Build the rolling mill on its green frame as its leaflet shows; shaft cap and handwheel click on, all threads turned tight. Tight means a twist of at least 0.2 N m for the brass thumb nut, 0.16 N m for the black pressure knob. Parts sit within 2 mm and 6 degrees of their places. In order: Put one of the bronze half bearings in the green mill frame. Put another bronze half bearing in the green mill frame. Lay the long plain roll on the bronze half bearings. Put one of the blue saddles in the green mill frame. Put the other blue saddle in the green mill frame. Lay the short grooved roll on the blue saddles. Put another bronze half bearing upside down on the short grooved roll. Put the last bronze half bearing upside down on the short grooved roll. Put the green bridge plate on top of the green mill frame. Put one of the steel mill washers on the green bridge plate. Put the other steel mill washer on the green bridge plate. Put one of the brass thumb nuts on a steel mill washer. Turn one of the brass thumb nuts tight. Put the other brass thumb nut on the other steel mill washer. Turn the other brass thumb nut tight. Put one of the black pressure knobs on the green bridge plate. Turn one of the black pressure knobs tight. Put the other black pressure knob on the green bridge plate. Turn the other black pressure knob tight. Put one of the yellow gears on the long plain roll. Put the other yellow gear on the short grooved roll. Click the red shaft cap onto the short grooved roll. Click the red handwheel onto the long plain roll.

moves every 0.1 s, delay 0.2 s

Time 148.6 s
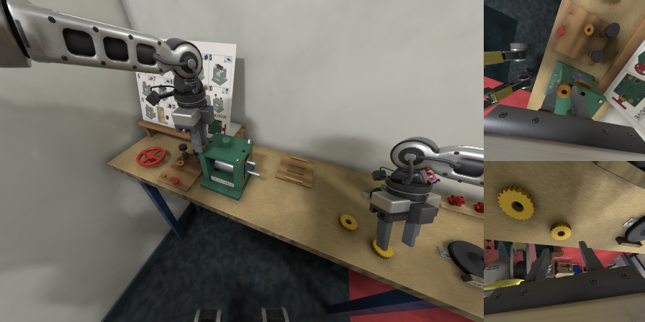C544 R588601283506586450599500512056e625532255 L470574341500600500533500594025e417501295

L500500499500562500500
L500500499500562500500e497506501
L500500499500561500500
L500500499500561500500
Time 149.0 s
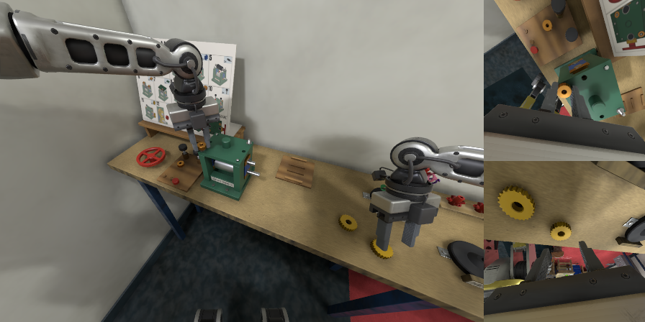C544 R588601283506586450599500512056e625532255 L470574341500600500594500533025e415506296

L499500499500562500500
L499500499500562500500
L499500499500561500500
L499500499500561500500e498505501
